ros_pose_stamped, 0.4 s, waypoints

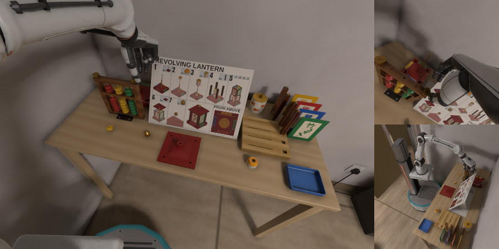R 714 -103 231, 0 -1 -100, 99 -12 0, 48, tips 18 28 178, 34 98 178, 9 98 178, -14 57 94, -31 55 84. Camera 108 -292 622, 66 -1 -75, 2 -100 3
pose: {position: {x: 0.7143, y: -0.1034, z: 0.2315}, orientation: {x: 0.749, y: 0.662, z: -0.004, w: 0.002}}
gripper: {position: 0.0479}
thumb: {thumb_x: 0.0184, thumb_y: 0.0284, thumb_z: 0.1775}
index: {index_x: 0.0341, index_y: 0.0976, index_z: 0.1785}
middle: {middle_x: 0.0091, middle_y: 0.0976, middle_z: 0.1778}
ring: {ring_x: -0.0140, ring_y: 0.0569, ring_z: 0.0936}
little: {little_x: -0.0306, little_y: 0.0553, little_z: 0.0844}

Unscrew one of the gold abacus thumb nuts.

pose: {position: {x: 0.7266, y: -0.0803, z: 0.2316}, orientation: {x: 0.750, y: 0.661, z: -0.003, w: 0.004}}
gripper: {position: 0.0384}
thumb: {thumb_x: 0.0220, thumb_y: 0.0383, thumb_z: 0.1760}
index: {index_x: 0.0338, index_y: 0.0980, index_z: 0.1781}
middle: {middle_x: 0.0092, middle_y: 0.0975, middle_z: 0.1778}
ring: {ring_x: -0.0141, ring_y: 0.0570, ring_z: 0.0933}
little: {little_x: -0.0297, little_y: 0.0556, little_z: 0.0841}
